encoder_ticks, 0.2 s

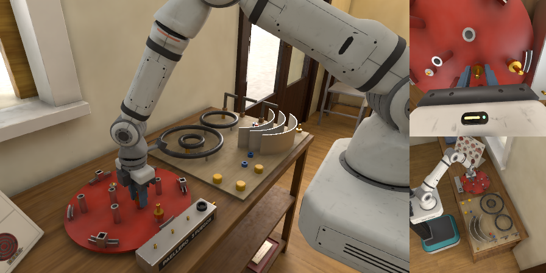R joints -26 56 95 -5 27 127, 576 245 49, 5 -3 -100, -99 9 -5, 32. Torso joints 576. Base. Camera 96 593 535, 52 -72 -46, -81 -59 0
1748,2686,3131,1986,2357,3488,32,576,0,0,2048

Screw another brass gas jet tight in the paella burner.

1748,2687,3130,1990,2358,3153,32,576,0,0,2048
